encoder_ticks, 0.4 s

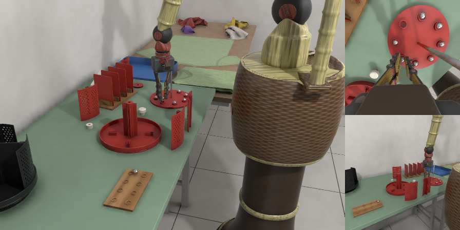R joints 25 28 42 92 0 18 45, 485 -211 50, 0 0 -100, -94 -35 0, 14. Torso joints 394. Base. Camera 376 1228 699, 4 -89 -46, -100 -5 1
2333,2363,2531,3092,2049,2252,2554,14,394,0,0,2048

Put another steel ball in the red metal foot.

2331,2364,2532,3091,2049,2249,2556,8,394,0,0,2048
